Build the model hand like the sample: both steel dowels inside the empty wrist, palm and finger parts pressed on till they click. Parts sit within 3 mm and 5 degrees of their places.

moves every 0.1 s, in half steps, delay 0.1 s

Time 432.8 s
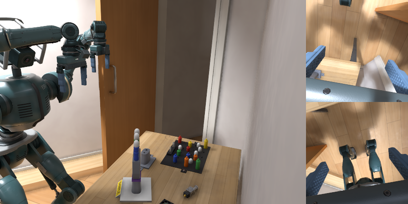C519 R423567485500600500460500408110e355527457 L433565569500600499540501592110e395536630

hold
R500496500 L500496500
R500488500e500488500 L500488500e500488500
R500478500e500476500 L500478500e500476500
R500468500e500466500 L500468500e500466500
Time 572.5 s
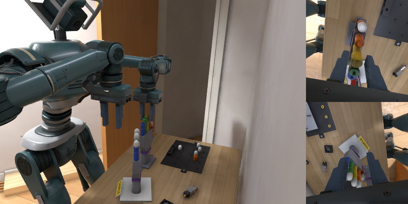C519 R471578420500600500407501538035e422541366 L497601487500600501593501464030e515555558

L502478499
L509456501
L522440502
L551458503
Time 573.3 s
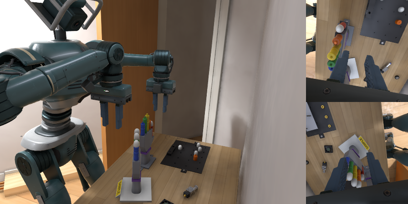C519 R471578420500600500407501538035e422541366 L513592488499600501593501463030e515550561

L575566503
L571572505
L569574504500502500500
L564576503
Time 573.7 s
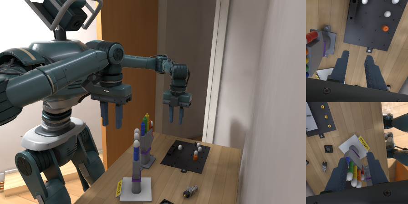C519 R471578420500600500407501538035e422541366 L530606489499600501593502463030e514555561

L562578502
L559578501
L557580502
L548578502
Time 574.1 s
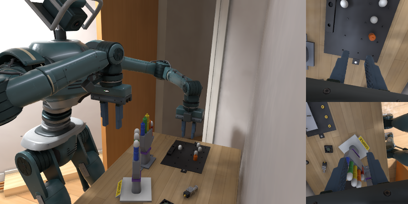C519 R471578420500600500407501538035e422541366 L543623490498600501593502462030e514562557

L539572501
L523554499
L511534500
L504516500
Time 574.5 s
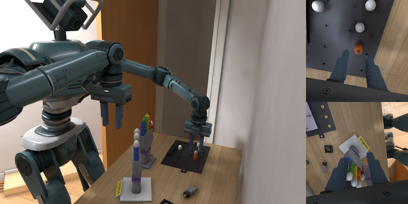C519 R471578420500600500407501538035e422541366 L552638491498600501593502462030e513568552

hold
hold
hold
L499510498e501496497
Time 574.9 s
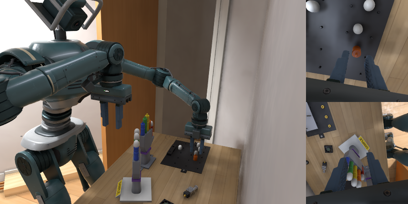C519 R471578420500600500407501538035e422541366 L552640491499600501593502462030e513569551

L499520498500502500500
L499530498
L498538501502500499500
L498532501
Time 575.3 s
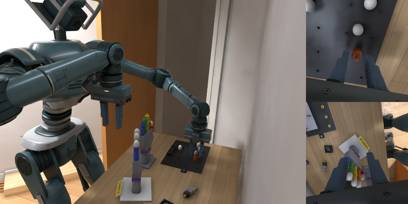C519 R471578420500600500407501538035e422541366 L552645491499600501592502461030e513570550

L500522500
L500510500
hold
hold
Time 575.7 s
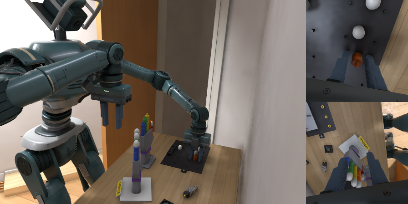C519 R471578420500600500407500538035e422541366 L552649491499600502592502461030e512573548

L500500500499500498470
hold
hold
hold
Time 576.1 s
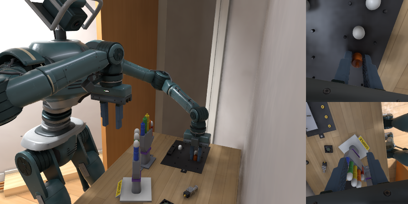C519 R471578420500600500407500538035e422541366 L552649491500600502592501461018e512573549

hold
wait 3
L500488500
L497474499
L487452499
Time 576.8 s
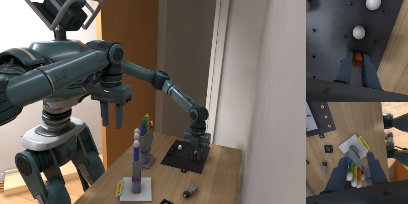C519 R471578420500600500407500538035e422541366 L552648491500600502592501461017e512572549

L474434500
L460424502
L447422503
L436424503e502464536
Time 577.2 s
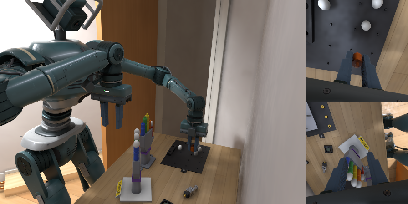C519 R471578420500600500407500538035e422541366 L547635491500600501592500462017e513567555

L432428504
L430432503501498502500
L427436502
L425436503
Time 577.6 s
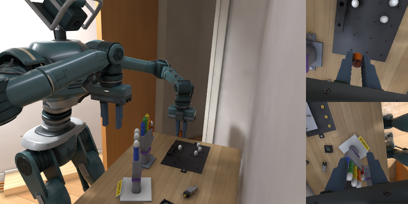C519 R471578420500600500407500538035e422541366 L532619491501600501593500462017e513560562

L424438504
L421442503
L421446503501498502500
L423452502
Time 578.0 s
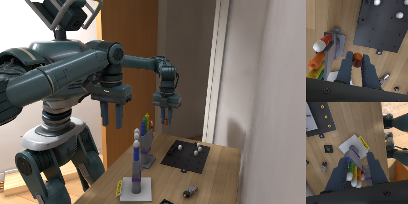C519 R471578420500600500407500538035e422541366 L516605491501600501593500462017e513556565

L429462501
L449480502e503488492
L470498502e502492499
L485504500
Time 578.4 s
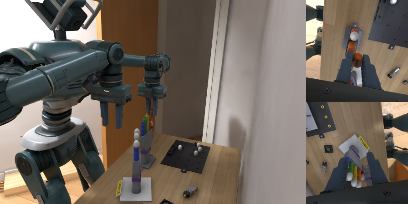C519 R471578420500600500407501538035e422541366 L501597492500600501593500463017e514553564

hold
hold
hold
L501510502498500501500
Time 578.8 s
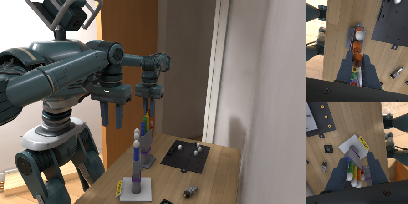C519 R471578420500600500407500538035e422541366 L499597492500600502593501463017e514552563

L501518502
L500520500
L500518500
L500520500
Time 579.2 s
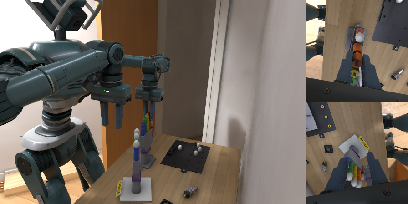C519 R471578420500600500407501538035e422541366 L499601492499600501593501463017e513554564

L500520500
L500520500
L500522500
L500524500
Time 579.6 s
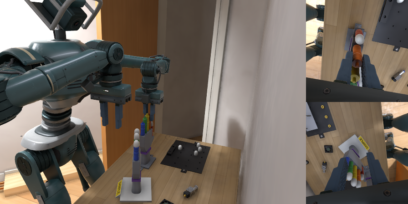C519 R470577420501600500407501538035e422541366 L499603492500600501593500463017e513555565

hold
hold
L500510500
L500498500
L500494500
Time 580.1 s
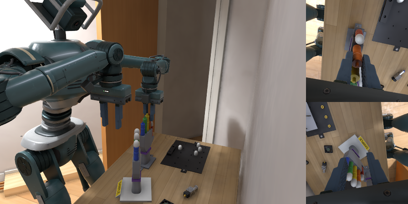C519 R471578420500600500407500538035e422541366 L499603492500600501593501463017e513556565

hold
hold
hold
L500494500501500502513
hold
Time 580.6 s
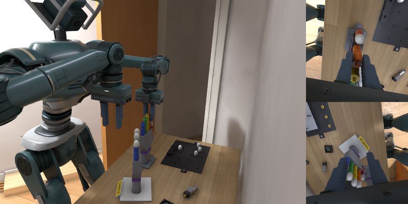C519 R471578420500600500407500538035e422541366 L499603492500600501593501463017e513556565

L500498500500500500500
hold
L500500500
L500488500
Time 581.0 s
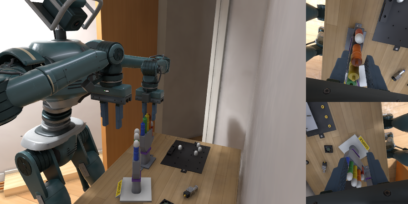C519 R471578420500600500407501538035e422541366 L500602492499600501593501463030e513555565

L502474499
L516452502500502500500
L537442506
L565474510500504500500
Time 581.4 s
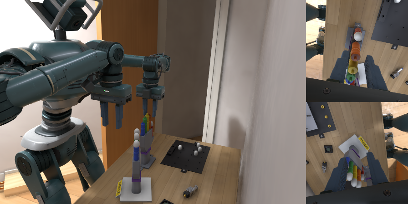C519 R471578420500600500407500538035e422541366 L501596492499600501593501463030e514552564

L586522514500508500500
L591554516500510500500
L586568514500510500500
L579576513500510500500
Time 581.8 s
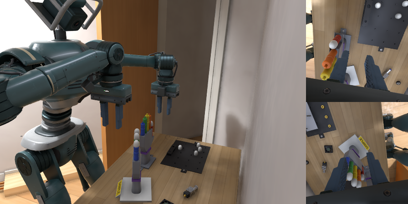C519 R471578420500600500407501538035e422541366 L518598495498600501591502458030e512553568

L576580511499510498500e497522499
L574582510499510498500
L571584509499512498500
L569586510501512497500
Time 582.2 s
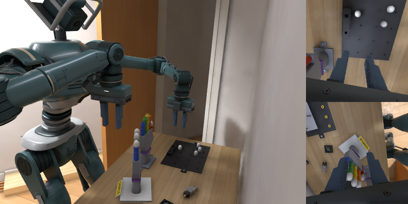C519 R471578420500600500407501538035e422541366 L535615498498600501587502451030e512559568

L567586511501510497500
L562584509500508500500
L555578507500506500500
L538558504
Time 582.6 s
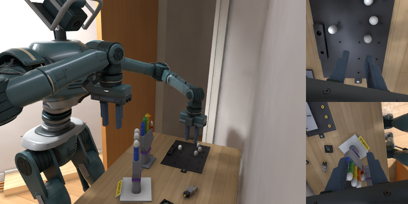C519 R471578420500600500407501538035e422541366 L549633501498600501583502445030e512566563

L520538502
L509518501
L502506499499500498500
hold
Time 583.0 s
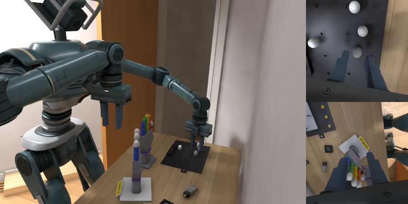C519 R471578420500600500407501538035e422541366 L555642502498600501583502444030e512569559

L500500500
L500502500
L500508500
L500516500
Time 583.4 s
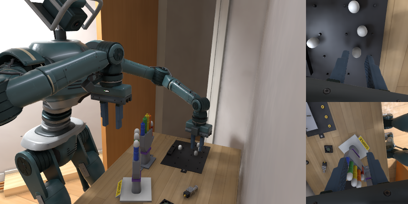C519 R471578420500600500407501538035e422541366 L555643502499600501583502444030e511569559

L500522500
L500526500
L500524500
L500518500e500500496
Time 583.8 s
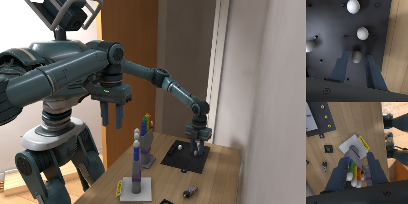C519 R471578420500600500407500538035e422541366 L555648502499600501582502443030e511572558

L500508500
L500502500
hold
L500500500502500499470
hold
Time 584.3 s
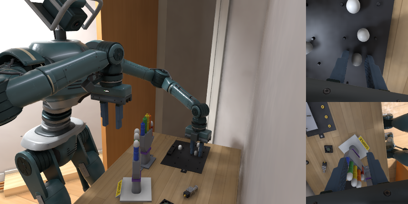C519 R471578420500600500407501538035e422541366 L555649502499600501583502444030e511572557

hold
hold
hold
hold
L499488498
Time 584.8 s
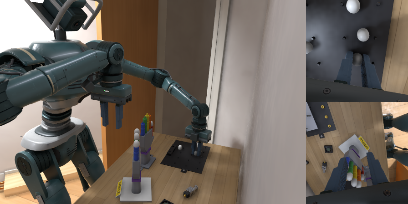C519 R471578420500600500407500538035e422541366 L555649502499600502583502444016e511572557

L496470495
L485448485500498500500
L470432469500496500500
L458426457500494500500
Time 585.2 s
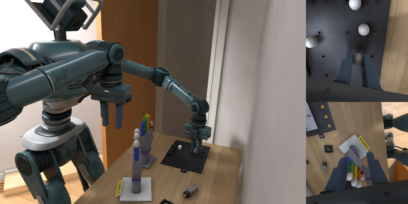C519 R471578420500600500407500538035e422541366 L553643500499600502583502444016e512569558

L451424451500494500500
L445426451501492502500
L443428452501492502500
L438428455500492500500e509470481
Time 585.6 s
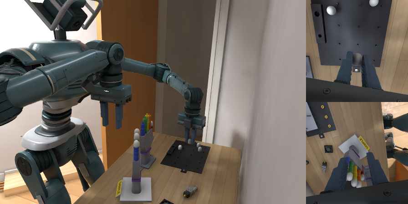C519 R471578420500600500407500538035e422541366 L543626490499600502586501448016e513564557

L435430458500492500500
L431430464498492501500
L426432473499490503500
L422434479501490502500
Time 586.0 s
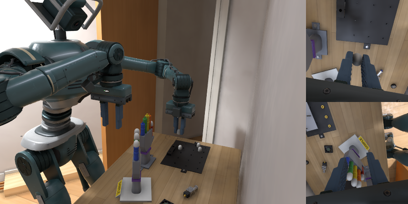C519 R471578420500600500407500538035e422541366 L529610480500600501589501454016e515558553

L417438483500492500500
L414442491500492500500
L412450498501494502500
L412466502501494502500e504468488
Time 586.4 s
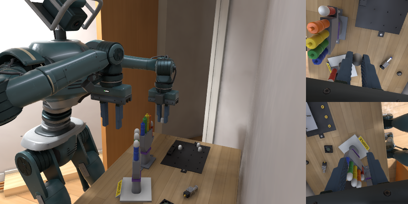C519 R471578420500600500407500538035e422541366 L511596476500600501592500460016e516554549

L419484503e503460492
L445504503
L474518500501498502500
L491518499
